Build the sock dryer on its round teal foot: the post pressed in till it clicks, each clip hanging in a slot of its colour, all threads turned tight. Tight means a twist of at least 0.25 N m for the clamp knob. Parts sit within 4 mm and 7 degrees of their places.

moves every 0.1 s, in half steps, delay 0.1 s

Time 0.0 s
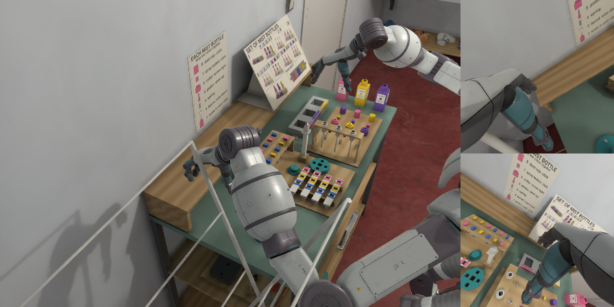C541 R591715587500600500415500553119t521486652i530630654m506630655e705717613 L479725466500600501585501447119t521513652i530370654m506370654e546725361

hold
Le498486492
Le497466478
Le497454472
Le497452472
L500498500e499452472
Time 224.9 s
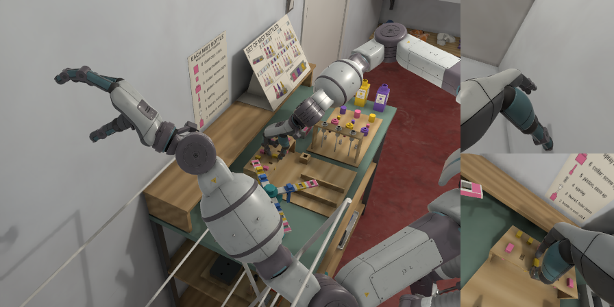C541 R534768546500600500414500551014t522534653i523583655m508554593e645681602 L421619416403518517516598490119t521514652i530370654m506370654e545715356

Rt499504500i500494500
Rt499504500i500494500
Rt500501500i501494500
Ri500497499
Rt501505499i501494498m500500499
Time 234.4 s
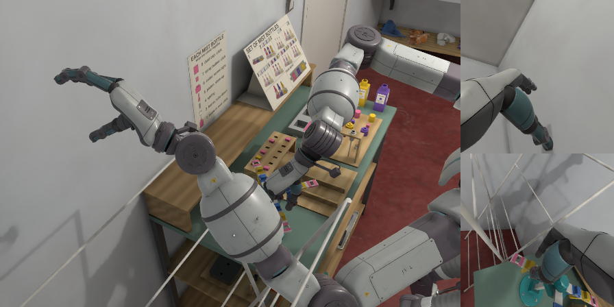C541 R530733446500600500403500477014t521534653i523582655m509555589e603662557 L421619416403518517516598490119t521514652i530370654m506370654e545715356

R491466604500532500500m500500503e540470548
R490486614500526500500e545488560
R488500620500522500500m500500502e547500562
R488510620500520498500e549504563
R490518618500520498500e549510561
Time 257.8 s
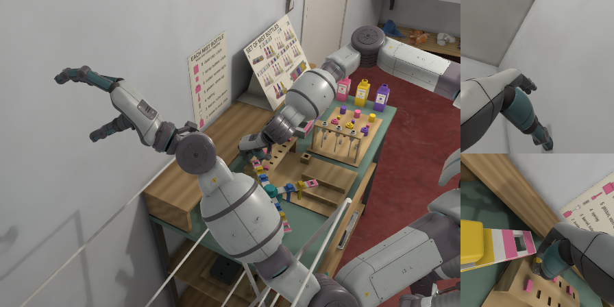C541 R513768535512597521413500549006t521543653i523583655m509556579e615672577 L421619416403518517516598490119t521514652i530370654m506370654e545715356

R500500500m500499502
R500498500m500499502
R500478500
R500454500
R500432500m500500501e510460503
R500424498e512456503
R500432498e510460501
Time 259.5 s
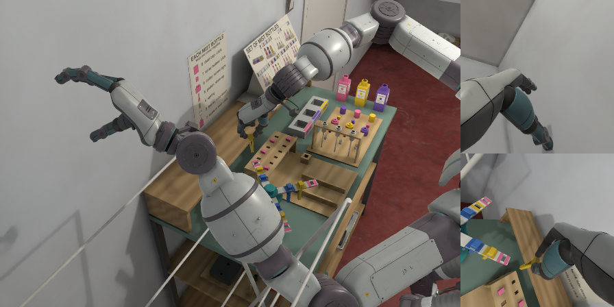C541 R510722519496597524401500483004t522544653i523582654m509555581e627651582 L421619416403518517516598490119t521514652i530370654m506370654e545715356

R481474403498436500500
R479482399498436500500
R479492399498434500500
R479500401498434500500e448558461
R479504405498434500500e446558453
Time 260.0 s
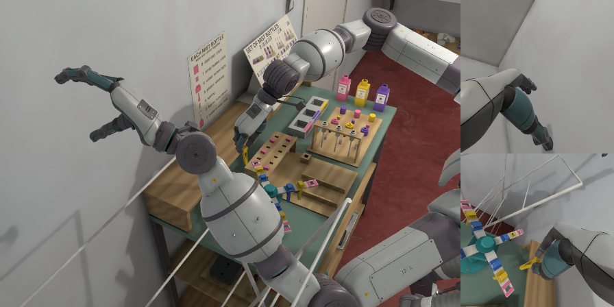C541 R504715493483597518429501430003t521545652i523581654m509555579e618658575 L421619416403518517516598490119t521514652i530370654m506370654e545715356

R481508411498434500500e443566445
R482514419498434500500e445566439
R484514431500434500500
R487512441500436500500
R492516458500442500500
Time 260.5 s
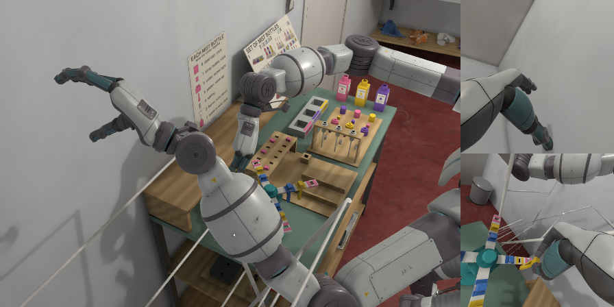C541 R499717470476597505482501402003t521545652i523581654m509555579e603674560 L421619416403518517516598490119t521514652i530370654m506370654e545715356

R493512474500452500500e471516444
R497508488500464500500e480492459
R498502494500476500500e487488471
R500500498500486500500t502508498
R500502500502494500500t502505499i501495499
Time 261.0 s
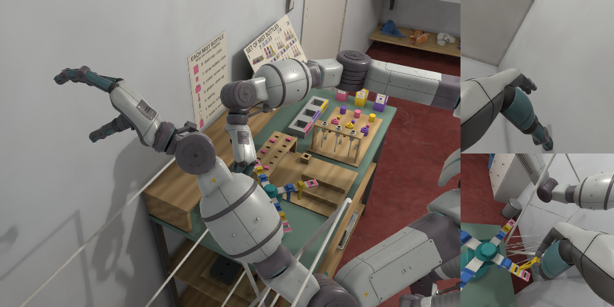C541 R497720463476597495521500402003t521545652i523582654m509555579e595678546 L421619416403518517516598490119t521514652i530370654m506370654e545715356

R498502500502498500500t501502500i500498500
Rm500500502
Rm500500503
Rt501504499i501496499
hold
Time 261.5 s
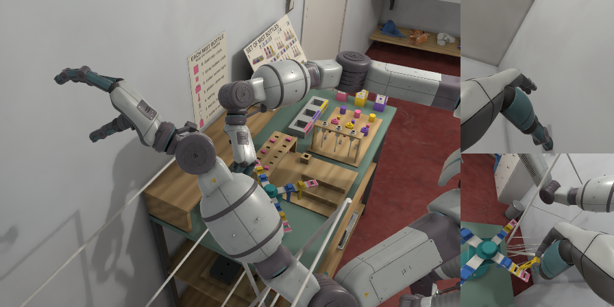C541 R497720462476597494526501403004t521544653i523582655m509555581e595678545 L421619416403518517516598490119t521514652i530370654m506370654e545715356

hold
R500502502
R500504506
R500504508
R500504508
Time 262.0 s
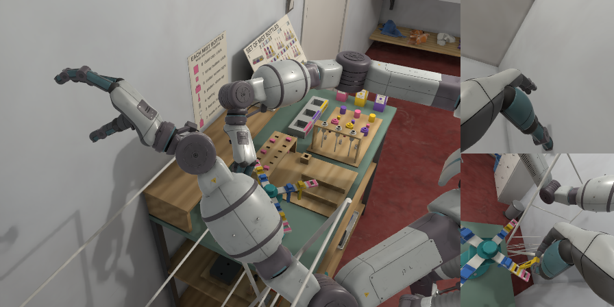C541 R497720463476597494526501403004t522544653i523582654m509555582e595678545 L421619416403518517516598490119t521514652i530370654m506370654e545715356

R502506508
R502506508
R500506508
R498506504
R498508502
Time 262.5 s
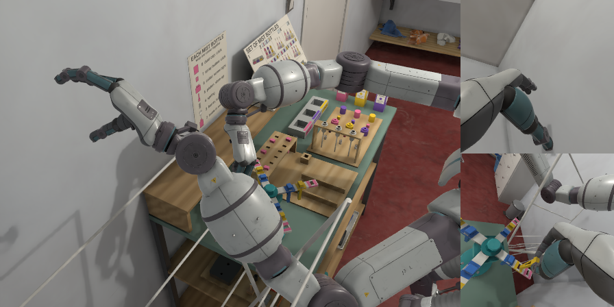C541 R497722465476597494526501403004t522544653i523582654m509555582e595680547 L421619416403518517516598490119t521514652i530370654m506370654e545715356

R498508498
R498510498
R500508498
R500498500
hold
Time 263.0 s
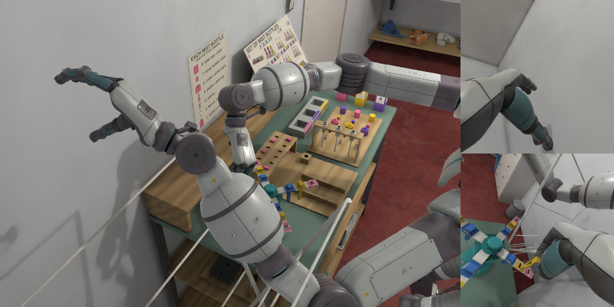C541 R497724465476597494526501403004t522544653i523582654m509555582e595681547 L421619416403518517516598490119t521514652i530370654m506370654e545715356

hold
hold
hold
hold
R500484498
R500470498e502474498
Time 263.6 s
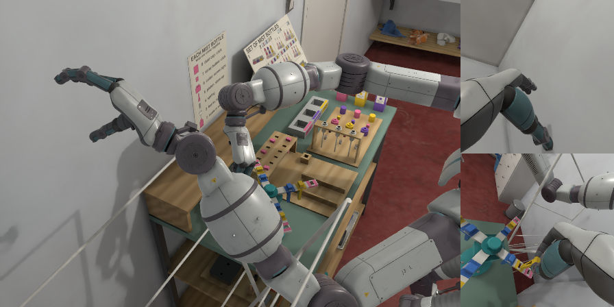C541 R497723465476597494525501403004t522544653i523582654m509555582e595681546 L421619416403518517516598490119t521514652i530370654m506370654e545715356

R503478490496498500500e504474500
R507498484494498500500e502490502
R505510488494500500500t500505499m500499501e500504504
R500510496t500504499
hold
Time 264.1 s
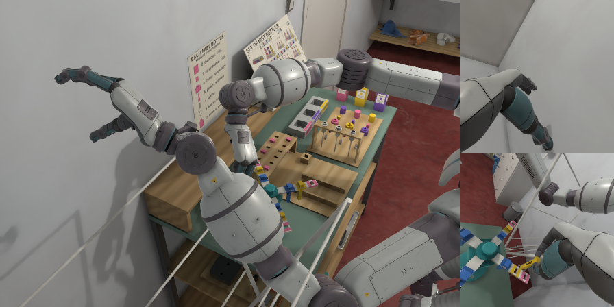C541 R498720462476597491526497403004t522544653i523582654m509555582e595677546 L421619416403518517516598490119t521514652i530370654m506370654e545715356

hold
hold
hold
hold
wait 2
R502502504
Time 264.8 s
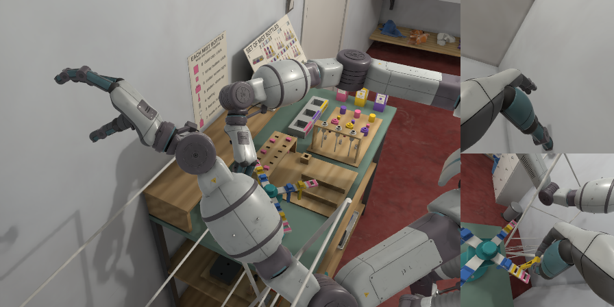C541 R498721462476597491526497403003t522544653i523582654m509554583e595678547 L421619416403518517516598490119t521514652i530370654m506370654e545715356

R504504508
R503504510
R503504510
R502506508
R500508504
